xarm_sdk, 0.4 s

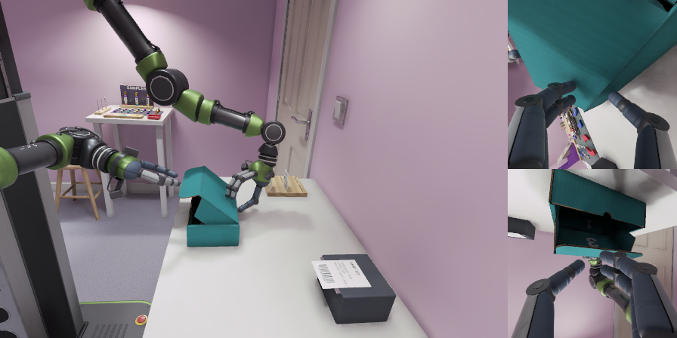R 332 -37 983, 85 30 -43, -40 90 -16, 21, tips 0 -20 145, 12 19 147, -12 19 146. L 509 7 900, -63 -55 -54, 51 23 -83, 47, tips 0 33 145, 12 -32 147, -12 -32 146. Base. Camera 455 -700 1304, 12 91 -39, 99 -10 7
right.set_servo_cartesian([331.7, -36.7, 983.0, -160.3, 62.6, -138.6])
right.set_gripper_position(145)
right.move_thumb(0.0, -19.8, 145.3)
right.move_index(11.5, 18.9, 146.7)
right.move_middle(-11.5, 18.5, 146.4)
left.set_servo_cartesian([508.8, 6.6, 899.6, -123.3, 7.6, 126.1])
left.set_gripper_position(318)
left.move_thumb(0.0, 32.6, 145.2)
left.move_index(11.5, -31.7, 146.5)
left.move_middle(-11.5, -31.8, 146.4)
base.move(0.0, 0.0, 0.0)

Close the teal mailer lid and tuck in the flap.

right.set_servo_cartesian([347.6, 11.9, 966.0, -167.1, 57.2, -142.8])
right.set_gripper_position(148)
right.move_thumb(0.0, -20.1, 145.2)
right.move_index(11.5, 18.8, 146.8)
right.move_middle(-11.5, 18.2, 146.1)
left.set_servo_cartesian([508.5, 6.6, 898.7, -123.4, 7.6, 126.1])
left.set_gripper_position(311)
left.move_thumb(0.0, 33.3, 145.2)
left.move_index(11.5, -28.3, 146.4)
left.move_middle(-11.5, -32.1, 146.4)
base.move(0.1, 0.1, 0.0)
